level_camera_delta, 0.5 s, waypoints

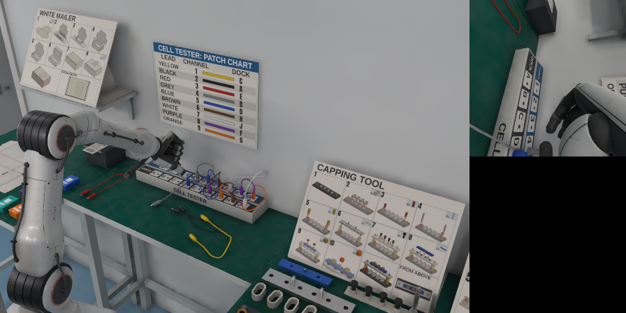R -196 881 1488, 63 73 26, -37 -1 93, 6, tips 24 47 155, 25 87 156, 9 62 106, -14 57 94, -31 55 85. Base. Camera 983, 0 49 87, 100 1 0

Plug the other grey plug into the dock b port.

R451508458472496564501t500500500i500500500m500500500r500501499l500501499
